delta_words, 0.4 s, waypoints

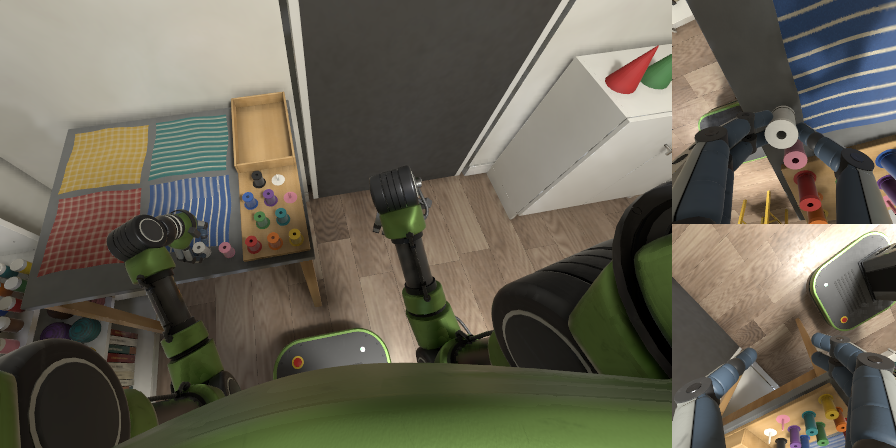R 127 674 354, 0 100 0, -33 0 -94, 60, tips 0 -39 145, 12 38 146, -12 38 146. L -362 750 296, 0 100 0, 23 0 97, 21, tips 0 19 144, 12 -20 146, -12 -18 146. Base. Camera 808, 0 90 44, 100 0 0

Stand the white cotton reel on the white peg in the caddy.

R right 0 tipaway 0 open 1t500499500i500501500m500501500 L right 30 up 54 away 41 cw 3 close 15t500483493i500514495m500514495 B500500500
